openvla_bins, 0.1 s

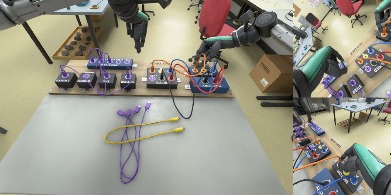R 215 -144 542, -48 75 45, -47 -65 59, 0, tips 15 36 125, 17 57 127, 6 45 64, -10 43 56, -22 42 51. L -22 -185 474, -2 63 77, -27 74 -61, 13, tips 15 -27 124, 15 -67 125, 6 -43 74, -10 -41 66, -21 -39 60. Base. Head 0 40. Camera 400, 0 -64 -77

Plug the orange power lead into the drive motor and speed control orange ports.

128 129 129 128 127 129 0 128 128 128 128 128 128 128 128 128 128 128 128 128 128 128 128 128 128 128 128 128 33 128 128 128 128 128 128 128 128 128 128 128 128 128 128 128 128 128 128 128 128
